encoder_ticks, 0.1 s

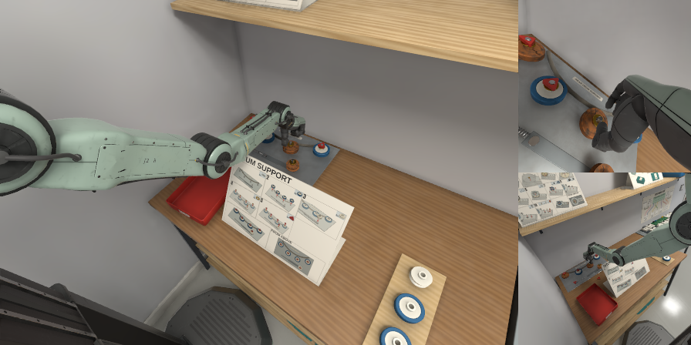R joints -4 39 43 2 -45 -2, 813 78 85, -1 1 -100, 100 9 -1, 21, tips 22 28 129, 23 84 130, 8 53 89, -13 49 79. Torso joints 821. Base. Camera 123 -403 855, 45 47 -76, 62 -77 -10
2000,2491,2533,2065,1536,2028,21,22,28,129,23,84,130,8,53,89,-13,49,79,821,0,0,2048

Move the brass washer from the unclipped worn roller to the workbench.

2001,2500,2493,2064,1569,2027,21,22,29,129,23,85,130,8,53,90,-13,48,79,821,0,0,2048
